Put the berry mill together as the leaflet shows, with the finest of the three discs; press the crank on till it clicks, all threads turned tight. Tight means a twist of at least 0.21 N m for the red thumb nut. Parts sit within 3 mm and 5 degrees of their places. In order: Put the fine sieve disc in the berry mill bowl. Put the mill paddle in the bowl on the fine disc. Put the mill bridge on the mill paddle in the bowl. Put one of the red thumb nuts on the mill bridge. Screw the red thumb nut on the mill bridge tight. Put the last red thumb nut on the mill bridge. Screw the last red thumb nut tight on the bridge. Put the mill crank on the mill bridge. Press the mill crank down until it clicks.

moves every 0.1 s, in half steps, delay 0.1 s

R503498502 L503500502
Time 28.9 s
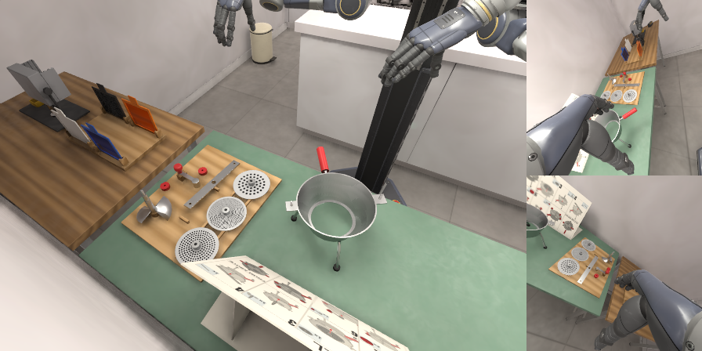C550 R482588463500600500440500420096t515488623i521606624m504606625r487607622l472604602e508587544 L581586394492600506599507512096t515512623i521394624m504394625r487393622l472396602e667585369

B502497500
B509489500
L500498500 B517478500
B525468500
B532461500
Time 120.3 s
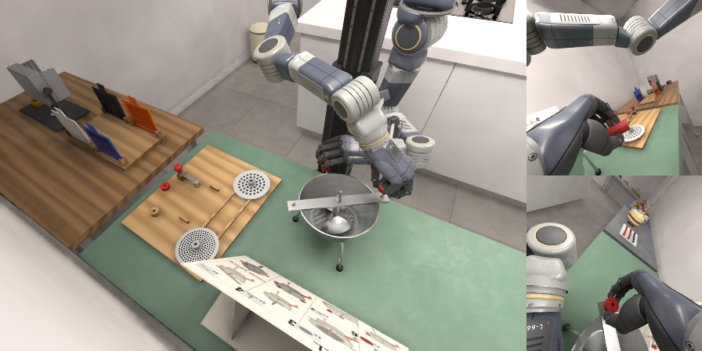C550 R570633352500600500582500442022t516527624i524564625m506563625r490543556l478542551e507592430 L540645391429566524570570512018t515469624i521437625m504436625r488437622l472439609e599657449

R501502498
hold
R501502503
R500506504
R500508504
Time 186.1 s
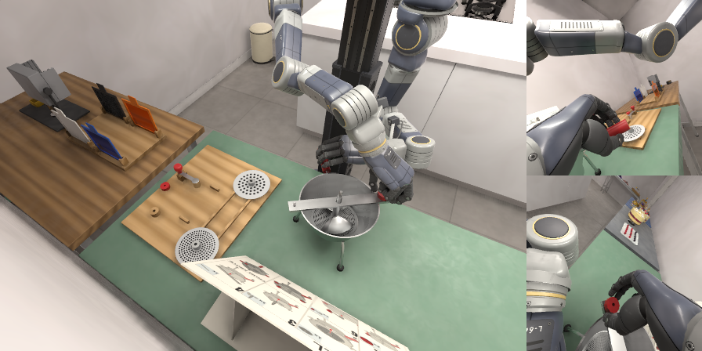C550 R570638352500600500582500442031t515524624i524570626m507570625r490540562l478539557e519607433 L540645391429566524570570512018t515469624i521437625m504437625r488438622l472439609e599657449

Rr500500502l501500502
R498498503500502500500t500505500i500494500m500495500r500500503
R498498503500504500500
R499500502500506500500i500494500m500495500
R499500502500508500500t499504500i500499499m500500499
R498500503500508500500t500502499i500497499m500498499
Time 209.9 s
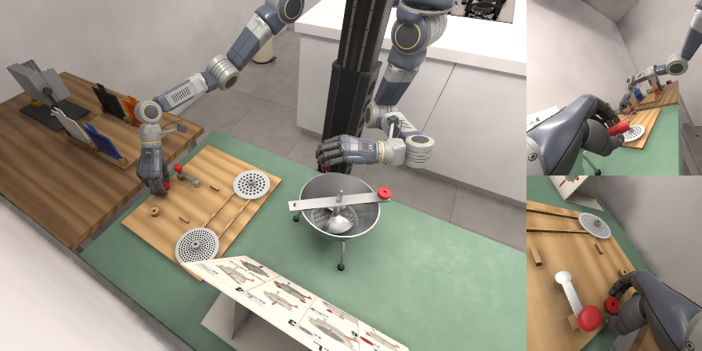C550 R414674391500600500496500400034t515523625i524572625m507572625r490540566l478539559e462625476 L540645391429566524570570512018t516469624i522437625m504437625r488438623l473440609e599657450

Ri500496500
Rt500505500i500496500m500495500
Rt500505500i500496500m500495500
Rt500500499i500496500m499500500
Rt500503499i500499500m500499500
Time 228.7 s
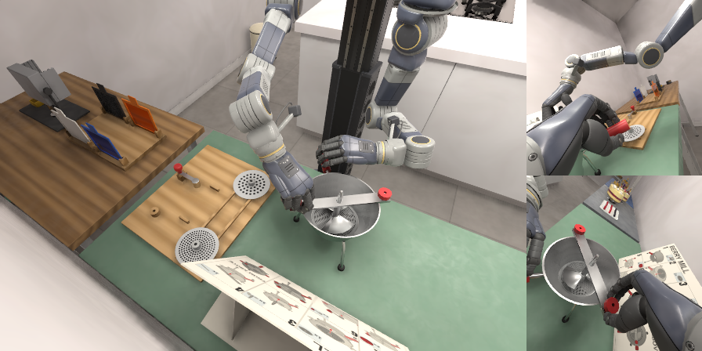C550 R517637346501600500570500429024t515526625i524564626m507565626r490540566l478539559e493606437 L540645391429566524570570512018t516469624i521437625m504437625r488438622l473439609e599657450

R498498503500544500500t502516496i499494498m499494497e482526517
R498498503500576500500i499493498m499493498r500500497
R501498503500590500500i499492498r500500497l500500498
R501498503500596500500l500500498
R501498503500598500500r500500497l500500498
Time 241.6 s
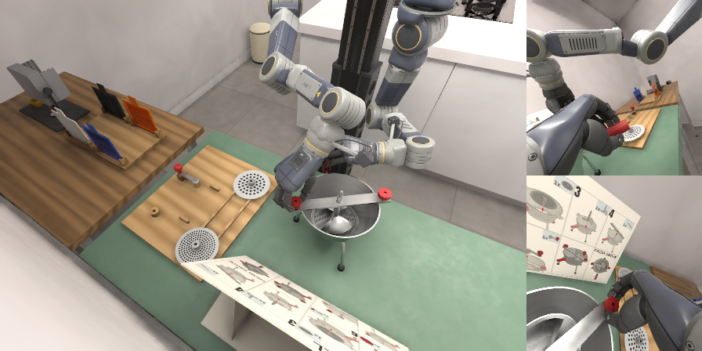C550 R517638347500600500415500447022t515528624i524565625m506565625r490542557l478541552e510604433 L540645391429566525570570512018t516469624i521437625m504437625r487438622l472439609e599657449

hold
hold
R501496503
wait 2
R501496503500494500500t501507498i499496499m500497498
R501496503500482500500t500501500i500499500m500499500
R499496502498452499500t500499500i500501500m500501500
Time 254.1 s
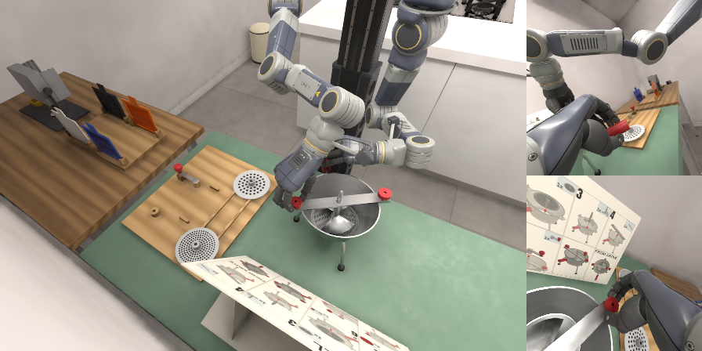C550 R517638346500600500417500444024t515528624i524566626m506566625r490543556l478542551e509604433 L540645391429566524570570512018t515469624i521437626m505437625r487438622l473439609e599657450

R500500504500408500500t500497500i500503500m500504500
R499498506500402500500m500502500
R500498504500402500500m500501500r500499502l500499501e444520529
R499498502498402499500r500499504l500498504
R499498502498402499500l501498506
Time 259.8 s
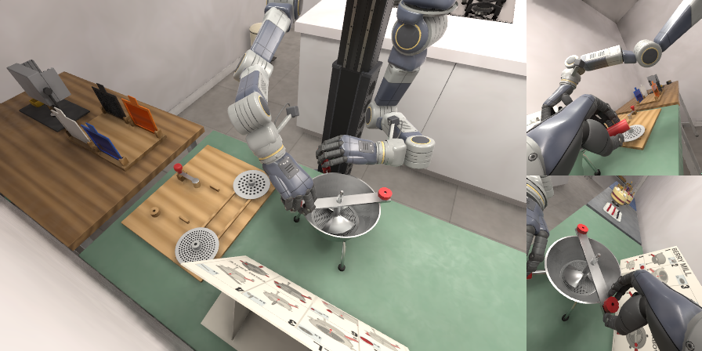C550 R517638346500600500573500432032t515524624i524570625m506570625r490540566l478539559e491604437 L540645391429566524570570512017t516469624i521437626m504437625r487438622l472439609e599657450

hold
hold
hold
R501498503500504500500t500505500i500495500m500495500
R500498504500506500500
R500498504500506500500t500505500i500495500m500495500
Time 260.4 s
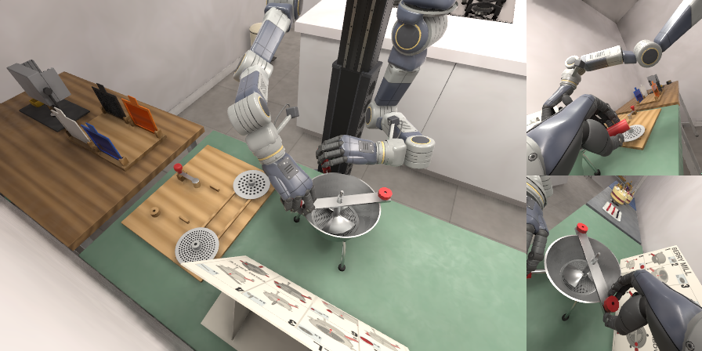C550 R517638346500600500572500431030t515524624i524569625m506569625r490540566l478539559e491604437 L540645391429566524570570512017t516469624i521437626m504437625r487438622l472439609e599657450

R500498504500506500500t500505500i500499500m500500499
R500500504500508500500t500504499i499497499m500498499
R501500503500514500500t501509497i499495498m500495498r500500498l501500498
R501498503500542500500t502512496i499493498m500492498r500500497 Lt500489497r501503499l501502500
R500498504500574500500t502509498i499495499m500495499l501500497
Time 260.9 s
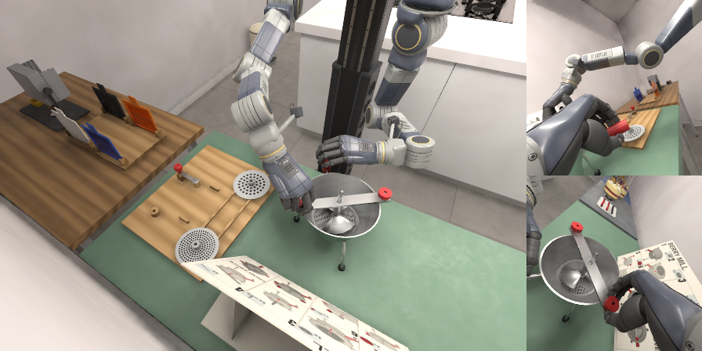C550 R517638347500600500566500425023t514528624i524566625m506567625r490540565l479539559e490606438 L540645391429566524570570512017t516469624i521437626m504437625r487438622l472439609e599657450

R500498504500592500500t502508498i499496499r500500497
R501498503500596500500t501509498m500495498r500500497l500500498
R501498503500598500500t501510498i499494499m500494498l500500498e520498491
R501498503500598500500t501512497r500500497l500501498
R499498502500598500500t502510497i499495499l500501498
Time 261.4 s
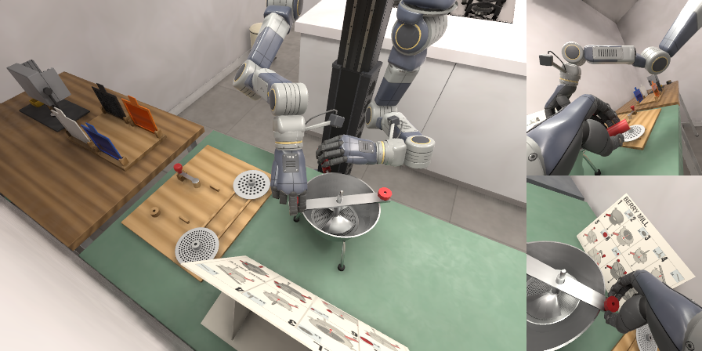C550 R517638347500600501491501400023t515528624i524566625m507566625r490540561l479539555e490613441 L540645391429566524570570512018t516470624i521437625m504437625r488438622l473439609e599657450

R499498502500598500500t502511497r500501497l500501498
R499498502500590500500t502508498i499497499m499496499l500501498
R499498502499576502500l500501498
R501496503499546502500r499501498
hold
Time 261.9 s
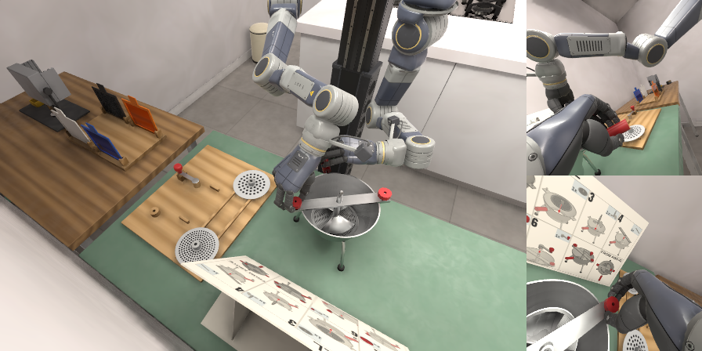C550 R517638347500600500419500441023t515528624i524565625m506565625r490541557l478541552e507604433 L540645391429566524570570512017t516469624i521437625m504437625r488438622l472439609e599657450

R498498503
Rr500502499
Rt501507498r500501500
R498498503500496500500t500503500i500499500m500499500
R499498502498486499500t500499500i500501500m500501500r500499500
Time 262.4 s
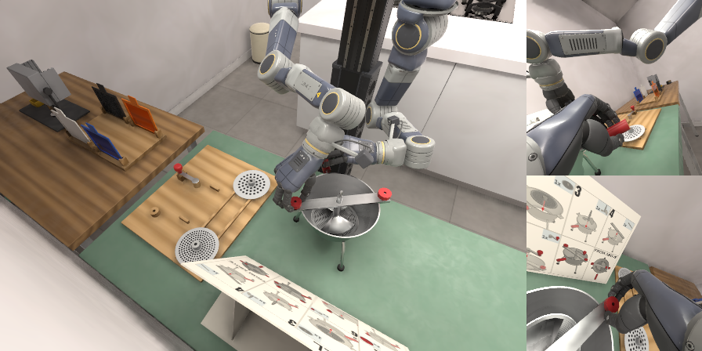C550 R517638347500600500415500447023t515528624i523565625m506566625r490543556l478542551e509603432 L540645391429566524570570512017t516469624i521437625m504437625r488438622l472439609e599657450

R499498502498454499500t500498500i500502500m500502500e450528516
R500500504500420500500t500497500i500504500m500504500
R499500506502404501500
R500498504501402498500m500503500r500500501l500500501e435526533
R501498503499402497500r500500503
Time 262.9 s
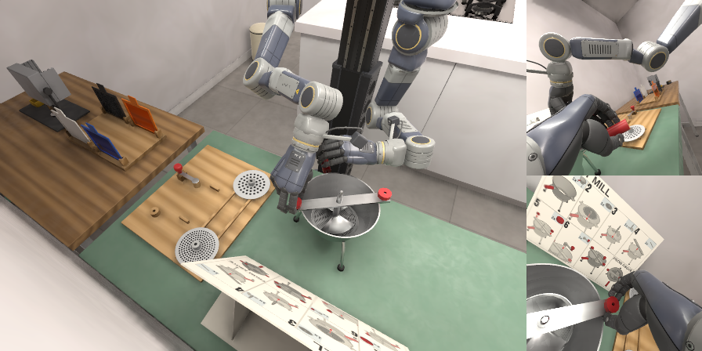C550 R517638347500600501453500412030t515524624i524569625m506569626r490542556l478542551e496611438 L540645391429566524570570512017t515470624i521437625m504437625r488438622l472439609e599657449

R501498503498400499500r500499503l501498505
R501498503498402499500r500499507l500499503
R499498502500406500500r500499505l501497504
R499498502500412500500l501498503
R502498501498422499500r500500502
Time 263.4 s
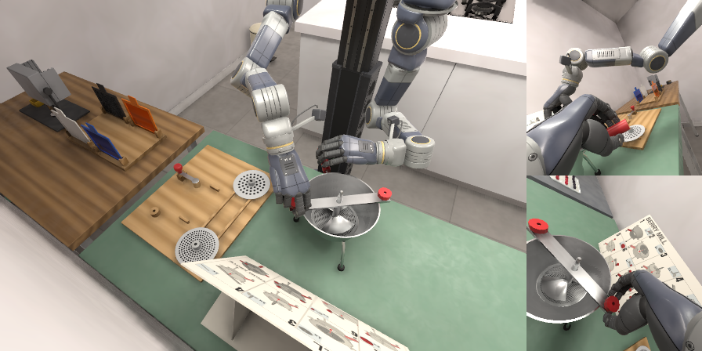C550 R516638347499600501541501409032t515524625i524570625m506570626r490541563l478540555e488610441 L540645391429566524570570512017t516470624i521437625m504437625r488438622l472439609e599657450

R503498502498450499500r500500502l500500502
R502498504498480499500r500500502
hold
Rr500500501l500501501
Rt500503500i500497500m501497500
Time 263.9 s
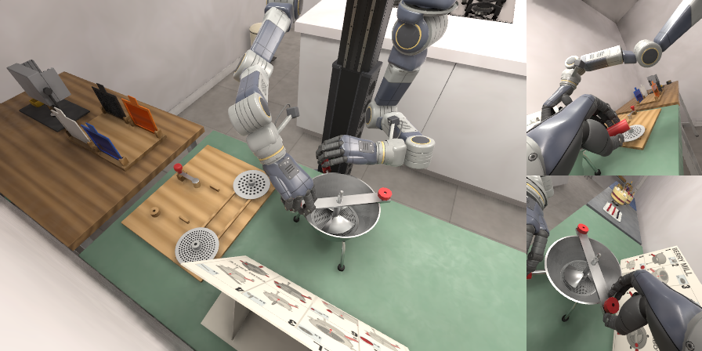C550 R517638346500600500573500431032t515524625i524570625m506570626r490540565l479538559e491604437 L540645391429566524570570512017t516469624i521437625m504437625r488438622l472439609e599657450

R498498503500502500500t500506500i500495500m501495500
R500498504500506500500i500495500m500495500
R500498504500508500500t500505500i500495500m500494500
R501498503500506500500t500502499i500499499m500499499
R501500503500506500500t501507498i500497499m500497498r500500499
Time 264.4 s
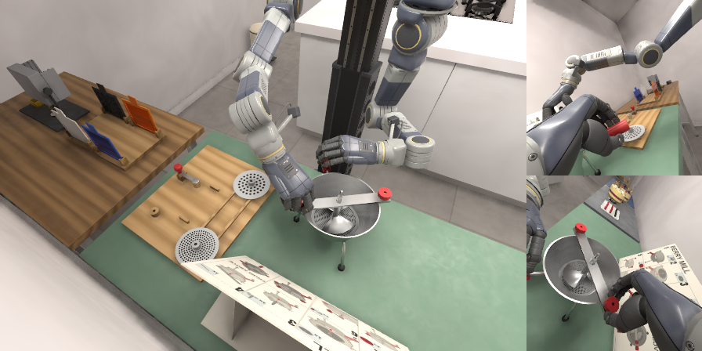C550 R517638347500600500570500429024t515527625i524566626m506566626r490540566l478539559e491605438 L540645391429566524570570512017t516469624i521437625m504437625r488438622l472439609e599657450

R501500503500510500500t502512496i499495498m500495497r500500497l501500497
R501500503500538500500t502515496i499493498m499494498e494530513
R500498504502574501500r500500497
R500498504500592500500t502513497r500500497l501500498
R501498503500596500500m500494498l501500498
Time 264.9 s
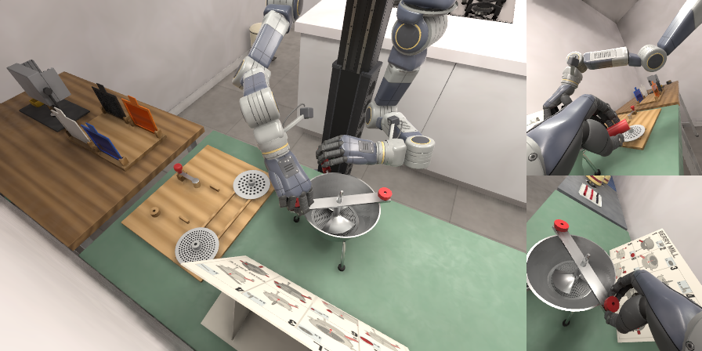C550 R517638347500600501545501411022t514529624i524566625m506566625r490540563l479539557e489611441 L540645391429566524570570512017t516470624i521437625m504437625r488438622l472439609e599657450

R501498503500598500500r500500497l500500498
R502498501500598500500r500500497l500500498
R499498502500598500500
R499498502500598500500r500501497l500501498
R499498502499590502500 Lm501502499r500502499l499502499
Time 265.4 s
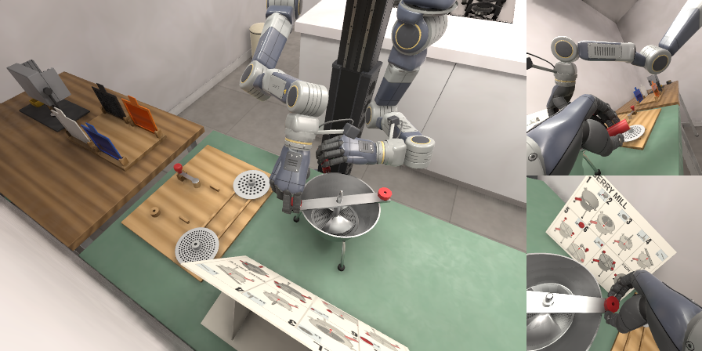C550 R517638347501600501457501410022t514528624i524565625m506565625r490540559l479539554e496612439 L540645391429566524570570512017t516469624i521437625m504437625r488438622l472439609e599657450

R499498502499578502500
R498496503500550500500
R498496503500520500500r499501499l500501499
hold
hold
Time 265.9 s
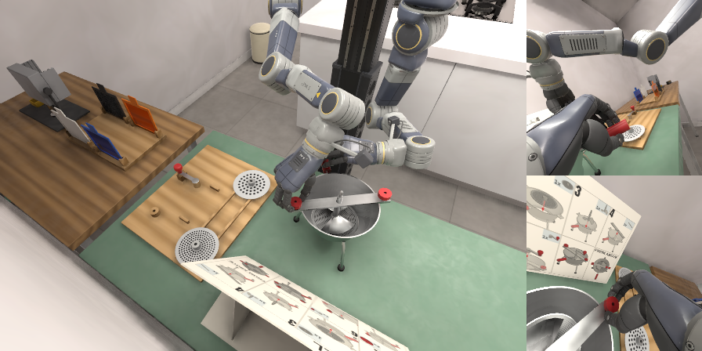C550 R517638347500600500415500447022t514528624i524565625m506565625r490541557l479540552e510604433 L541645391429566524570570512018t515469624i521437625m505437625r488438622l472439609e599657450

R501498503500494500500t502508498i499496499m500497499
R501498503500482500500t500501500i500499500m500499500
R501498503500450500500t500499500i500501500m500501500 Ll501502500
R501498503500418500500t499498500i500502500m500503500
R500500504500404500500t499497500i500504500m500504500e425540534
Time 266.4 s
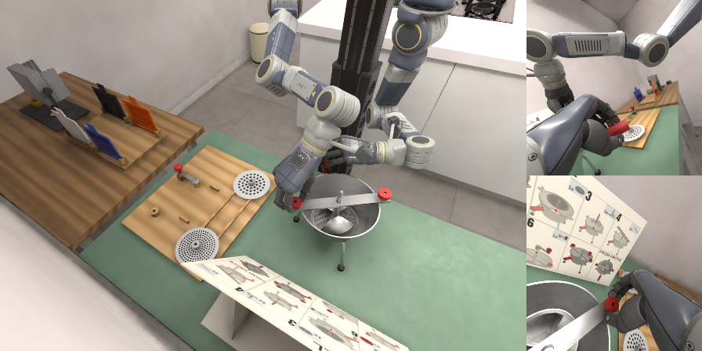C550 R517638346500600501426500433024t515527625i524566625m506565625r490542556l478541551e506607434 L540645391429566524570570512018t515469624i521437625m505437625r488438622l472439609e599657449

R500500504498402499500
R500498504500402500500r501499501l500499501
R501498503501402498500t500499500m500501500r500500502l501498503
R499498502501402498500t501499500r500499506l501498506
R498498503498406499500r500499505
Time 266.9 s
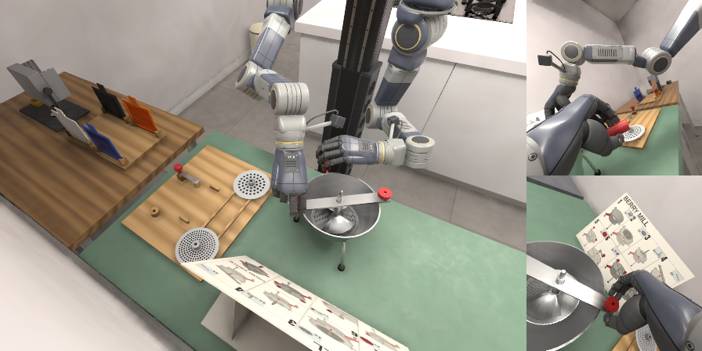C550 R517638347500600501509501400031t514524625i524570625m506569625r490541557l478540552e491614441 L540645391429566524570570512018t515469624i521437625m505437625r488438622l472439609e599657449

R499498502498414499500
R501498503498424499500r500500502l500500502
R502498504498452499500r500500502l500500502
Rr500500502
Rr500500502
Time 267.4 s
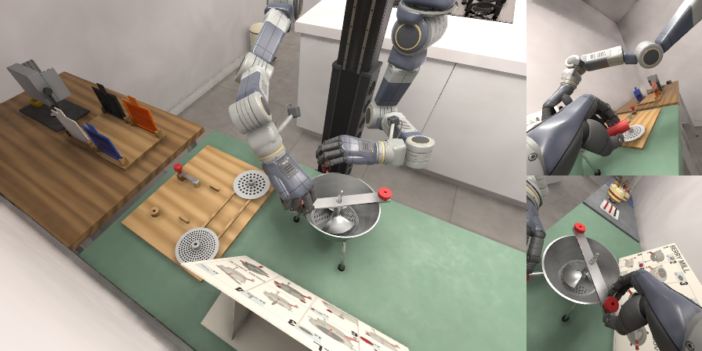C550 R517638346500600500572500430032t515523625i524570625m506570625r490540563l479539558e492605437 L540645391429566524570570512018t516469624i521437625m505437625r488438622l472439609e599657450

Rr500500502l500500501
Rt500504500i500497500m500497500
R499500502500502500500t500506500i500495500m500495500
R499498502500504500500 Lt501489497r500501500
R500498504500506500500t500505500i500495500m500495500
R500498504500508500500t500502500i500499500m500499500
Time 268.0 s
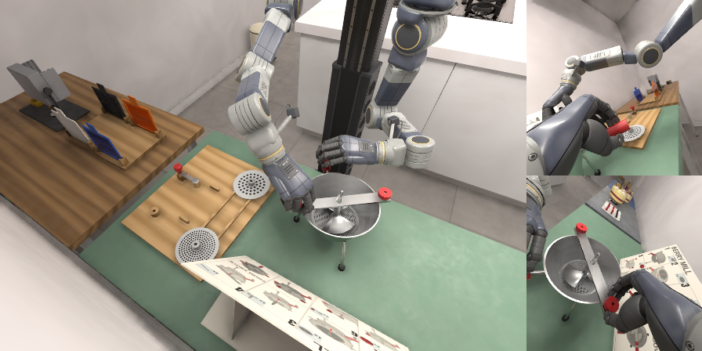C550 R517638346500600500572500430025t515527625i524567626m506566625r490540566l478539560e492605437 L540645391429566524570570512018t516469624i521437625m505437625r488438622l472439609e599657450

R500498504500508500500t501506498i499497499m500498499r500500499l501500499
R500500504500510500500t501512497i499495499m500496498r500500497l501500497
R500500504500540500500t502514496i499493498m500494497
R501498503501574503500r500500497
R501498503500590500500t503514497i499492498m500493498r500500497l501500497
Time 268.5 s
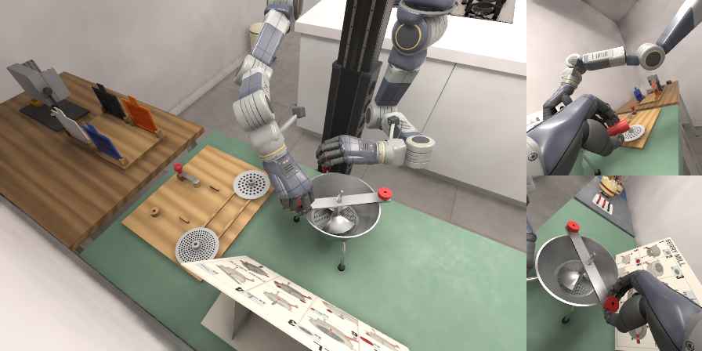C550 R517638347500600500559500419022t514529624i524566626m506565625r490540564l479539557e490609439 L540645391429566524570570512018t516469624i521437625m505437625r488438622l472439609e599657450

R501498503498596499500e502518508
R501498503500598500500r500500497
R501498503500598500500t502513496r500500497l500500498
R501498503500598500500
R499498502500598500500
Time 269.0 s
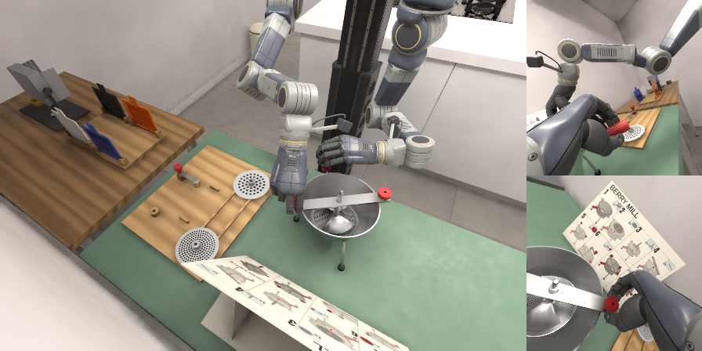C550 R517638347500600500474500403022t515529625i525565626m507565625r490540560l479539554e493613440 L540645391429566524570570512018t516469624i521437625m505437625r488438622l472439609e599657450

R499498502500590500500t503514496i498493498r500501498l500501498
R499498502500578500500
R501498503500550500500
Rr499501499l500501499
hold
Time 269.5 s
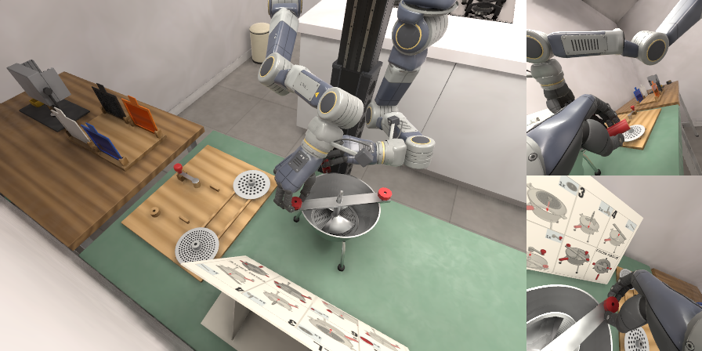C550 R517638347500600500416500446022t515528625i524565625m507564625r491541557l479540552e510604433 L541645391429566524570570512018t516469624i521437626m505437625r488438622l472439609e599657450

hold
R498498503500494500500t502509498i499496499m500497499
R498498503500484500500t500501500i500499500m500499500
R499498502500452500500t500499500i500501500m500501500r501500500e450526516
R501498503500418500500t499498500i500502500m500503500
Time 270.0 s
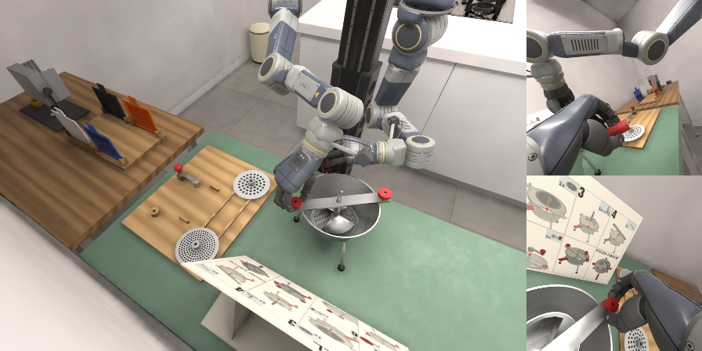C550 R517638347500600500418500442023t516527625i524565626m507564625r490541556l478541551e509605433 L540645391429566524570570512018t516469624i521437625m505437625r488438622l472439609e599657450

R500500504500404500500t499497500i500504500m500504500
R500498504499402497500t499497500i500504500m500504500
R500498504500400500500m500503500
R501498503500402500500i500501500r499499502l500500503
R501498503498404499500r499499506l500499503
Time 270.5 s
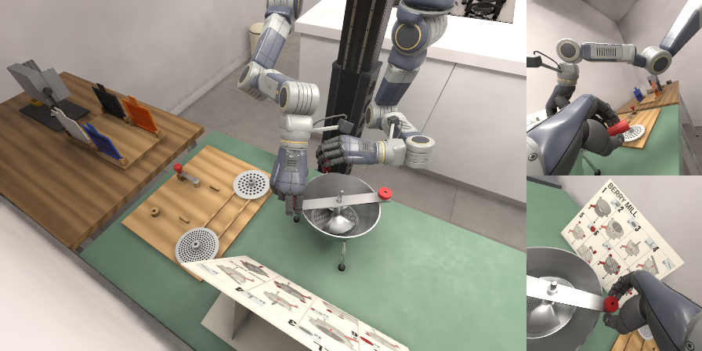C550 R517638347500600501491501400031t515523625i524570626m507569625r491541556l478541551e492614441 L540645391429566524570570512018t516469624i521437626m505437625r488438622l472439609e599657450

R499498502498406499500r499499505l500498506
R499500502500412500500
R501498503500424500500r500500502l501499504
R502498504498454499500r500500502
R502498504498482499500r500500502l501500502
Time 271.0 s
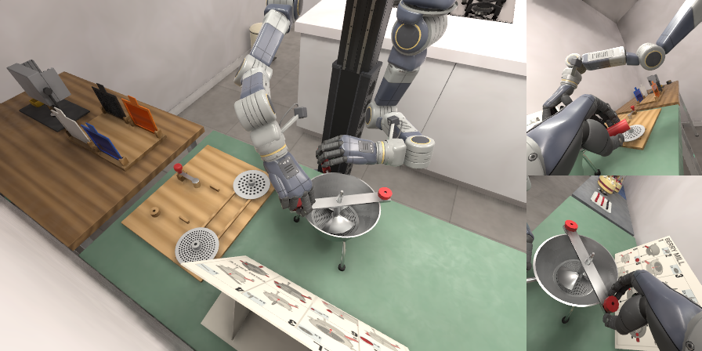C550 R517638346499600501567501426032t515523625i524570626m507570625r490540562l478539557e492606438 L540645391429566524570570512018t516469624i521437626m505437625r488438622l472439609e599657450

Rr500500502
Rr500500502
Rt500505500i500495500m500496500r500500502
R498498503500504500500t500507500i500494500m500495500
R498498503500506500500i500494500m500495500
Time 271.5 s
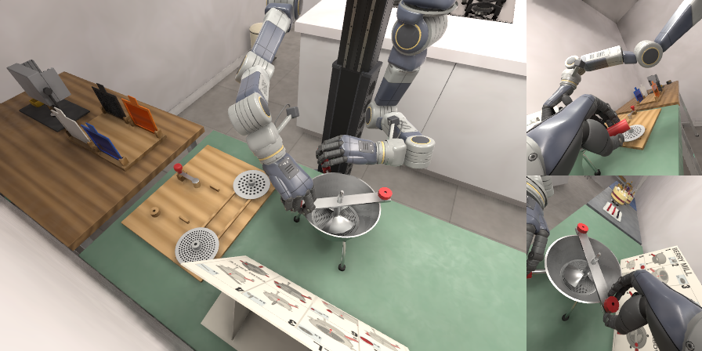C550 R517638346500600500573500431028t515525625i524568626m507568626r490540566l479539559e492604437 L540645391429566524570570512018t516469624i521437626m505437625r488438622l472439609e599657450

R500500504500506500500t500506500i500498500m500494500
R500500504500508500500t501505499i499496499m500498499
R498500503500508500500t501510497i499494498m499496498r500501498l500501498
R498500503500510500500t502512496i499493498m499495497r500500497l501500497
R498500503502540501500e483522516
